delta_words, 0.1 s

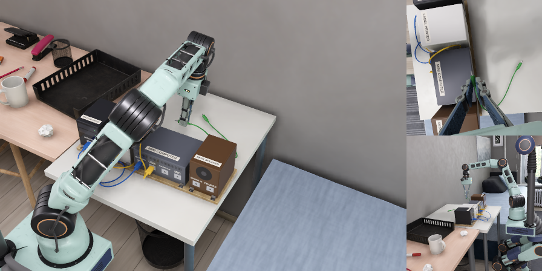R -26 907 1103, -14 99 6, 31 -1 95, 10. Base. Camera 1815, 2 66 75, 100 -4 0

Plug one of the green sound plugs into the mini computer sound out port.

R left 32 up 8 near 28 cw 16 tipleft 1 close 10 B500500500
